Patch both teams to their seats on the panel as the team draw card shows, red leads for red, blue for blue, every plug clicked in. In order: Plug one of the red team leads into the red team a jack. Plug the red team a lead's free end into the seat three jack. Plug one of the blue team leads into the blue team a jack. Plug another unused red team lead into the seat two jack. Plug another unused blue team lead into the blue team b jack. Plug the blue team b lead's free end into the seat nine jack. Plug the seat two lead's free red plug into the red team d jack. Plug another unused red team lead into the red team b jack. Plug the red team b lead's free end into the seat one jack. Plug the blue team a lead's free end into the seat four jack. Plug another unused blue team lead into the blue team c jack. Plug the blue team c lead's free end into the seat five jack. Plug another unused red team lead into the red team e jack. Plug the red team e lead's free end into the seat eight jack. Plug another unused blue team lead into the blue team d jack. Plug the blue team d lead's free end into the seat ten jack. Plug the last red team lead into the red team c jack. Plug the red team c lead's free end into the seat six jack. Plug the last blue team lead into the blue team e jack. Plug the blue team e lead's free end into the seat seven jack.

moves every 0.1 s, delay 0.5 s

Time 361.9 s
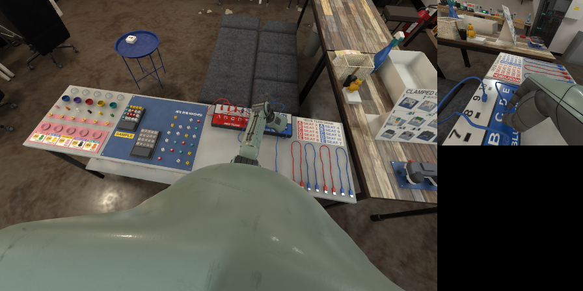C562 R580714398506590542593509466002t520542649i521571650m508555575r487552567e520646302

R501507495506486500500
R501505498502487500500
R499503500500495500500i502484494
R497503500500503500500
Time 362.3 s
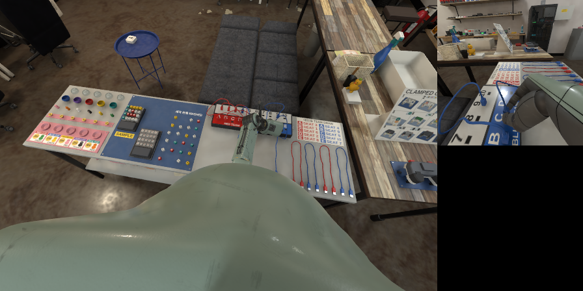C562 R579714396519579559594504465001t520543648i522571650m508555575r487552567e514653291

R496503500500505500500
R495502500499504500500
R496502500499503500500
R497503501
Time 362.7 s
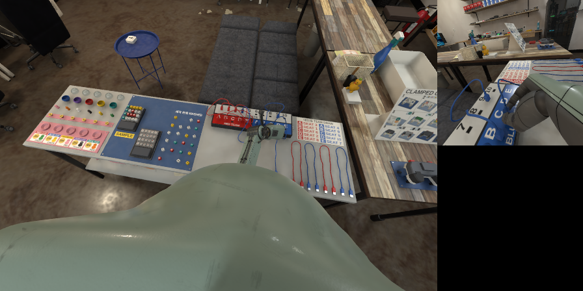C562 R578716395507574567598505483001t521542649i523570650m508555575r487552567e514657281

hold
hold
R498502500t500512496i501488496
Rt500504499i500496499
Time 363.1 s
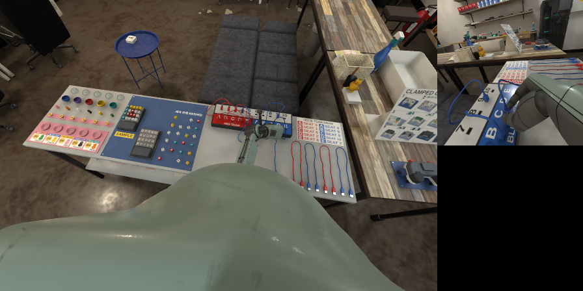C562 R577716395512574566597505477001t519543648i522570649m508555575r487552567e513657281

R499501500t500499500i501500500
R500501499499499500500i501500500
R501501500499498499500t500499500i500500499
R502499501499497498500t500499500i499500500
R502494501499497497500t500498500i499502500
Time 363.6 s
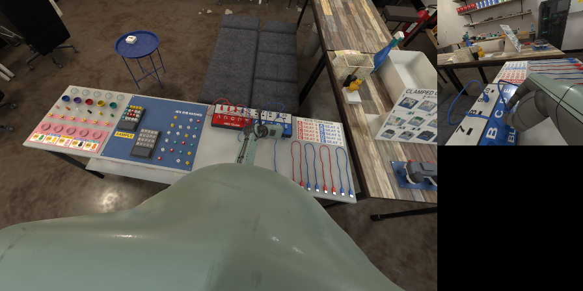C562 R577716395513574566597505476001t519543648i521571649m508555575r487552567e513657282

R502489501499497497500
R502487502
R501488501500499499500i500499500
R501493501
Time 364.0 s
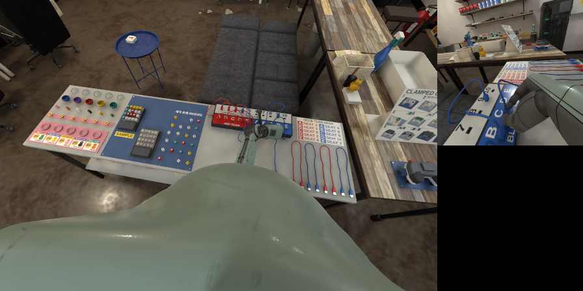C562 R578716395512574566597503478004t519541649i522572649m508555575r487552567e513657282

Rt500498500i500499500m500500502r500498505
R500500500t501498500i500501500m500497506r500497508
Rm500499507r500497508
Rt501502500i500499500m500499512r500499508
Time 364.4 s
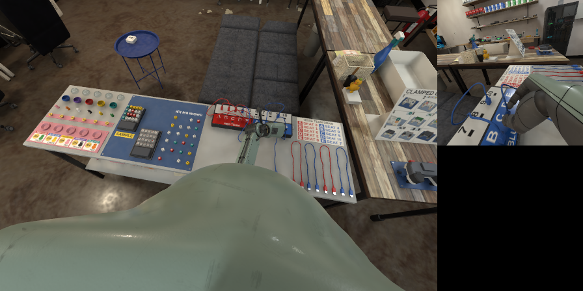C562 R579711396513575565598500481006t519539649i521574650m508555575r487552567e513657281

Rt500505500i500496500
hold
Rt500505500i500496500
Rt500504499i500497499
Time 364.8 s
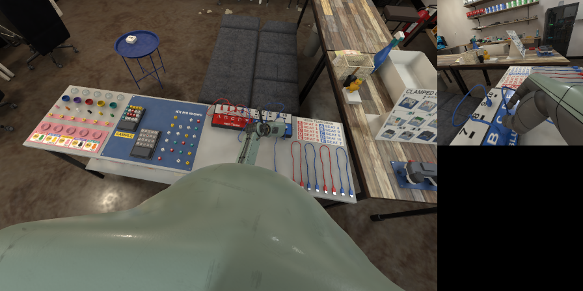C562 R579710396513575565598499482007t519538649i521574650m508553579r487549573e513657280

Rt502518494i503483494m500500498r500500498
Rt504533485i506468485m500500496r500500496
Rt505539480i508463479
Rt505539480i507464479m500500496r500500496
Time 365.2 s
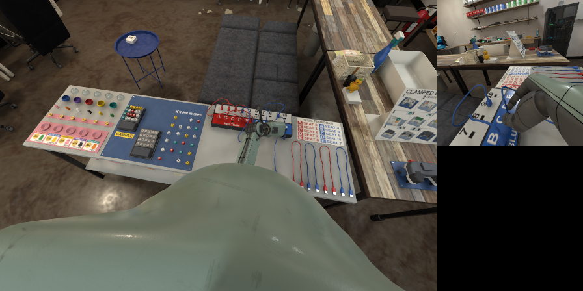C562 R579710396513575565598499482001t520542649i521571650m508553589r487549579e513658280

Rt505537481i507466480m500500496r500500497
Rt504534483i506468483m500500496r500500497
R500502500t504531486i506471485m500500496r500501497
R500504500t503528488i505474488m500500496r500501497
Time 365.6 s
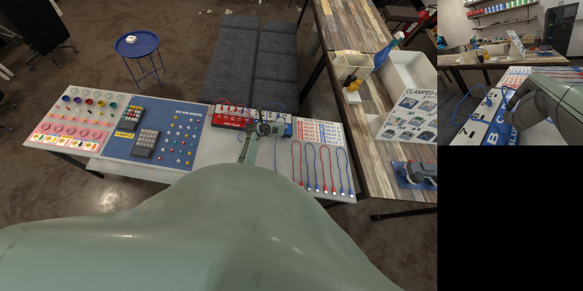C562 R579710396513575565598499482000t520546648i522566649m508553586r487549577e513657280

R500507499t502525490i504476490r500501497
R500509499t502523491i504478491m500500497r500501497
R500511499t502521492i504480492m500501497
R500513498t501518493i502483493r500501498
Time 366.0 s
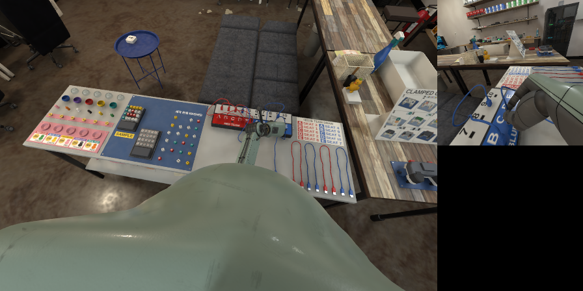C562 R579710396513575565598499482000t520547647i523566649m508553582r487549573e513657280

R499515498t500515495i500486495r499501499
R499515498t499514495i499487495
R500513498t499515495i501486495
Rt499515495
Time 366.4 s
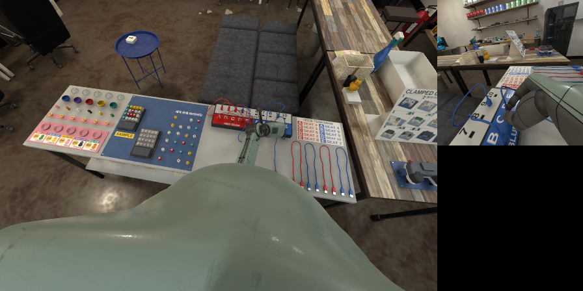C562 R579711396513574566598499482000t521546648i524566649m508553578r487550569e513657281

hold
hold
R500509499t498513496i502487495m500500501
R500506499t498504498i501496498m500500502r501498505
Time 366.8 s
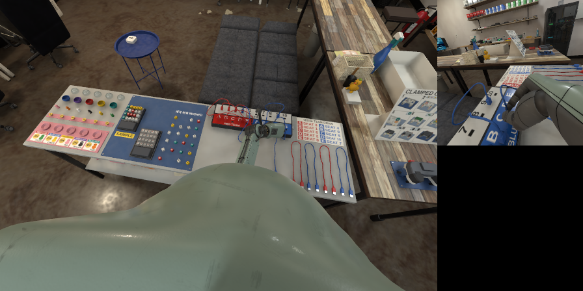C562 R579713396513573567598499482000t523546648i522567650m508554576r486551568e513657282

R500503499t497493500i499507500m500500507r501499506
R500501500t497489501i499510501m500499508r501496509
R500498500t496489501i498511501r500498508
R500494500t497492501r500499506
R499489497t499498500i500502500m499500503
R499484493
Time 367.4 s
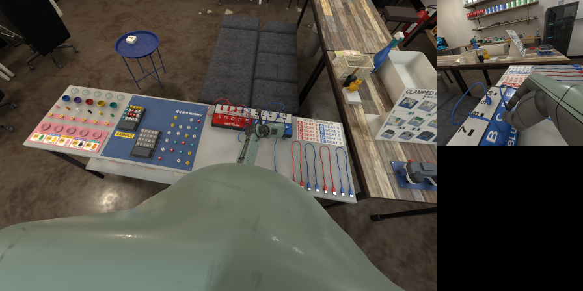C562 R579713396513574566598499482000t523545648i522567650m508554577r486550570e513657281

R497477487m500500503
R496470482m500500503
R496462478
R496458473497500500500
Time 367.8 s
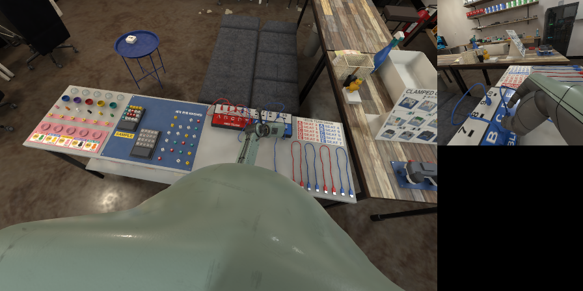C562 R578711395513575565598499482013t519534649i520578650m508553585r487548579e513658280

R499465464489501502500
R501478455481501504500
R501492454476501505500
R502501456474501506500
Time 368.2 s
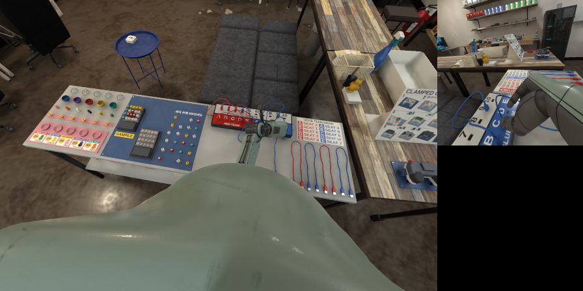C562 R577699389513575565598499482012t519535649i521578650m508553588r487548580e511660274

R503506459474501506500
R502509460474502506500
R502511461473502505500
R503512461473501505500
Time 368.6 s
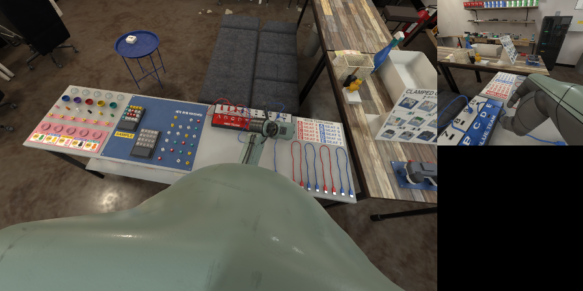C562 R576687371510587549598499481012t519535649i521578650m508553589r487548580e509661268

R503513461474501506500
R503515460475502505500
R502516462479501504500
R502516467483501503500
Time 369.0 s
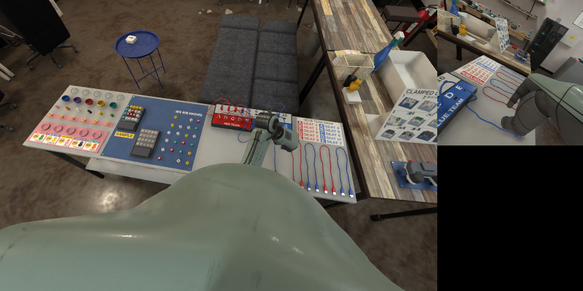C562 R576691348502600508598500478012t519535649i521578650m508553589r487548580e512660271

R502514473488501502500
R501511480493500501500
R500507489497500501500
hold
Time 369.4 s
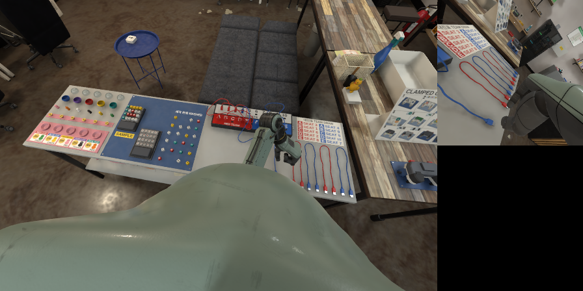C562 R577697330494596473597500477012t519535649i521578650m508553589r487548580e513660272

R500500499
hold
R500500500
hold
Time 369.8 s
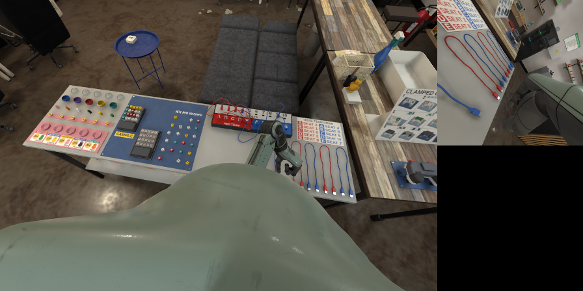C562 R577702320491592462597499476012t519535649i521578650m508553589r487548580e513660270

hold
R500511507494498500500
R500522513489496500500
R500524515487495500500
R500523514486494500500
R500522512486494500500
R499521511487495501500
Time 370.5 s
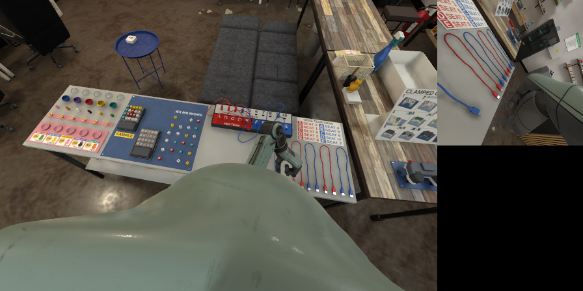C562 R577702320491591461597499476012t519535649i521578650m508553589r487548580e513661270

R499520510489495501500
R500520508491496500500
R500519505493497500500
R499517503495498501500
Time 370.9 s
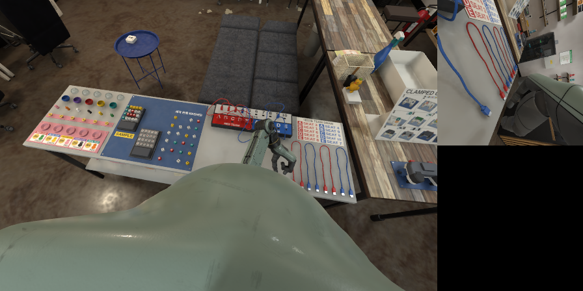C562 R577713326495581441599496485012t519535649i521578650m508553589r487548580e516657280

R499515501
R500510500
R500504499
R500501500
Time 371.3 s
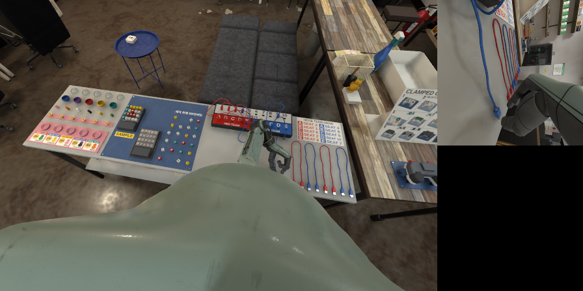C562 R577721329498569428600494492012t519535649i521578650m508553589r487548580e519651293

hold
Rt502501500
Rt502503500i500496500
Rt501505500i500494500
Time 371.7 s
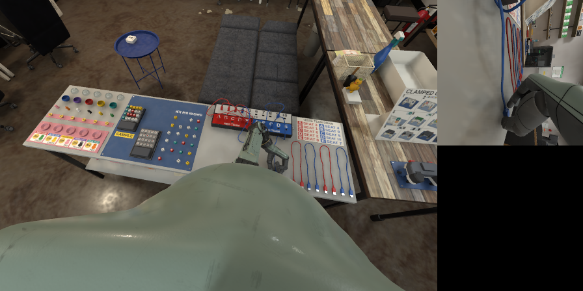C562 R577726329499566425600495494012t518534649i521578650m508553589r487548580e521647300

Ri500494500
Rt502505500i501493500
Rt501504500i501493499
Rt501504500i501492499
Rt501500500i501494499
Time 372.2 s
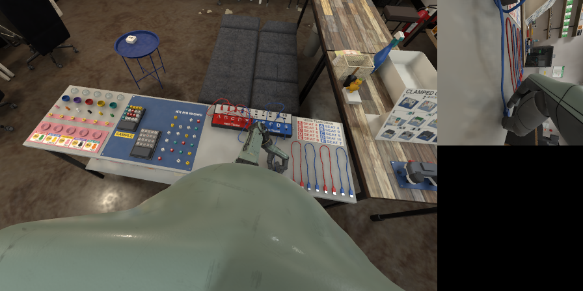C562 R577727329499567426600495494010t518535649i521577651m508553589r487548580e521647300

Rt501505499i501492498r500500499
Rt502510497i502487496m500500496r500500497
Rt502515495i503484494r500500496
hold
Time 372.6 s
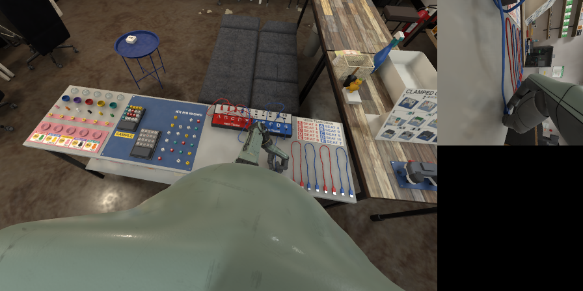C562 R577726329499567426600495494003t519540649i521571651m508553589r487548580e521647300

Rt502515495i503483494m500500496r500500496
Rt502514496
Rm500500496r500500497
Rm500500496r500501497
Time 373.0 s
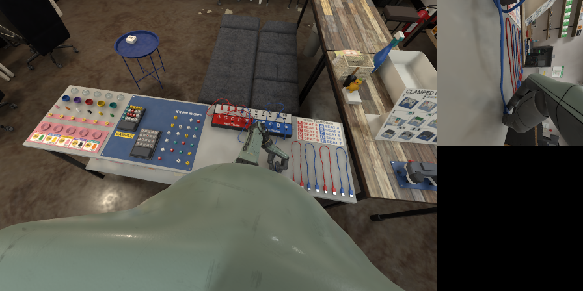C562 R577726329499567426600495494002t519541649i521570651m508553587r487548578e521647300

hold
Rm500500497r500501497
R500497500m500500497r500501497
R500489500
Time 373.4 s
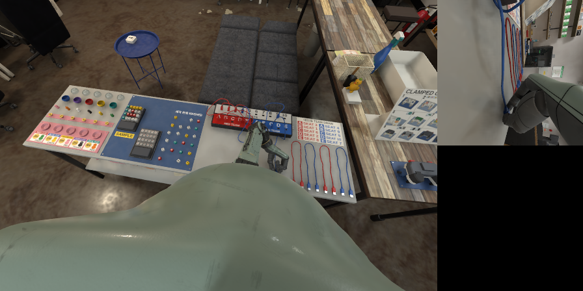C562 R577726329499567426600495494001t519542648i521569651m508553583r487548573e521647300

R499478501501500500500t502510497i502488496m500501497r500501498
R498470503504501500500t502507499i501492498r500502499
R497466508507502500500t502509498i501490497
R494465521511503500500t502511497i502489496
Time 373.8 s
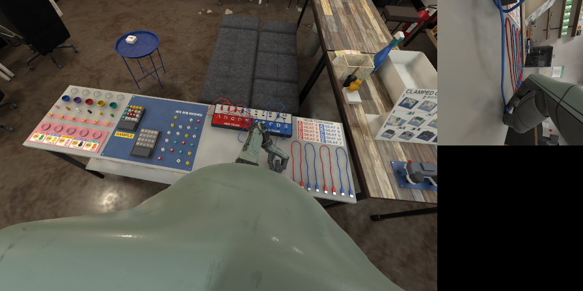C562 R577726329499567426600495494001t519541648i522569651m508553579r487550570e521647300

R490466534514504500500t502513496i502487496
R488470543516505500500t502514496i502486496
R486476546518506501500t502515495i502485495
R486479547520506501500t502512496i502487495
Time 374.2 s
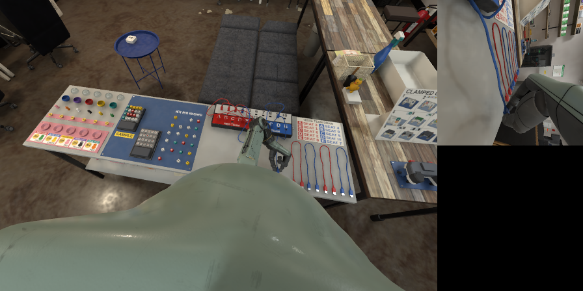C562 R577716331498570429600495493002t519540649i522569651m508554576r487551568e519651294

R486481547521506500500i502487496
R485483547521506500500t502513496i502486495
R485485548521506501500i502488496
R485488548522506501500t502514496i502486495
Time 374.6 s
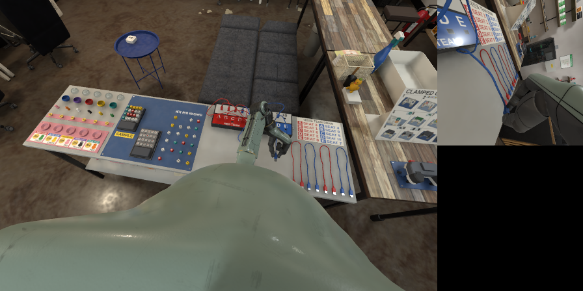C562 R572703347494585448599497485002t519541649i521569651m508554575r487552568e518650296

R485491548522506501500t502515496i502485495
R485494548520505501500i503485495
R485496549519505500500
R485499546517504500500
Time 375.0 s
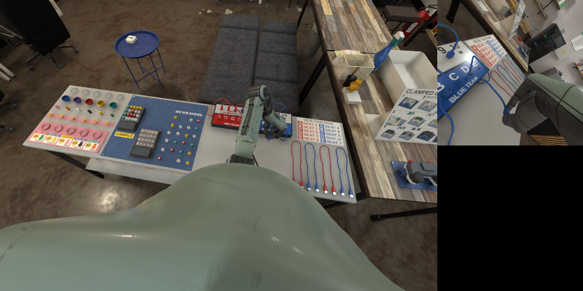C562 R566695370491597478597504476002t519541648i521569651m508554575r487552568e517646303

R487500542515504500500
R489500537512503500500
R491500530509502500500
R493500524506501500500
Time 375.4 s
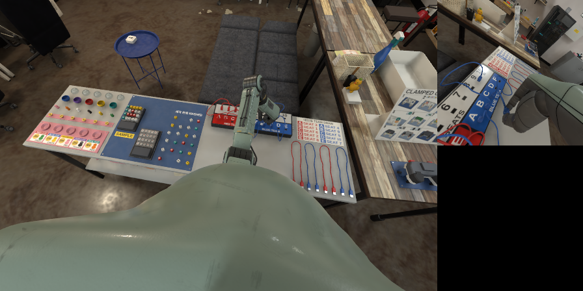C562 R559692393489599509595513471002t519541649i522569651m508554575r487552568e516642309

R494501517503500500500
R497500509
R500500502501500500500t503514496
R501500499t503510497i501489496
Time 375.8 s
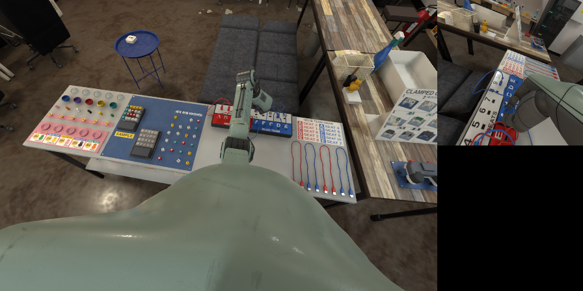C562 R553691414491595531593520468001t519541649i523569651m508554575r487552568e513635317

Rt502507498i500492497m500500501
Rr500499501
Ri501492498m500499502
R500501500
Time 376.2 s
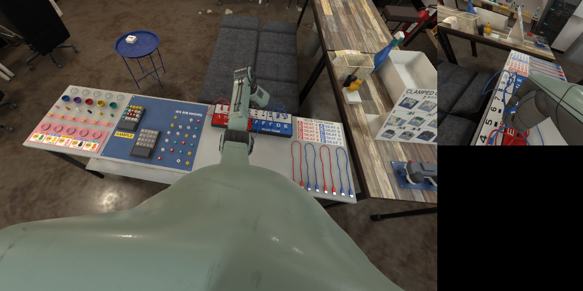C562 R551691419491594533593520469001t519541649i523569651m508554575r487552568e513632320

R500505500e500505500
R500513500e500513500
R500520500e500519500
R500521500e500521500
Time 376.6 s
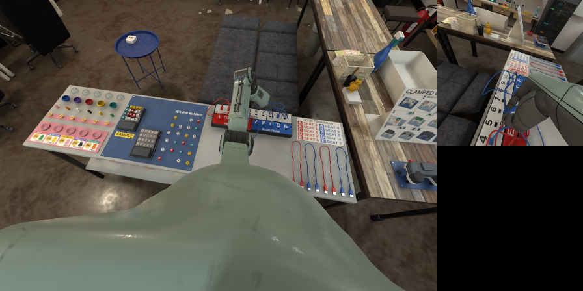C562 R551691419491594534593521469002t520541649i521570651m508554576r487551568e513632320

R500518500e500521500
R500512500e500515500
hold
R500500500
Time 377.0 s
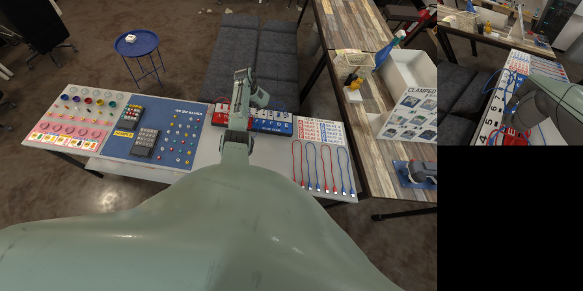C562 R551692419491594534593521469002t520541649i522570651m508553577r487551569e513631320

hold
hold
R501508504499497499500
R502515508498494498500t500508498i501490497
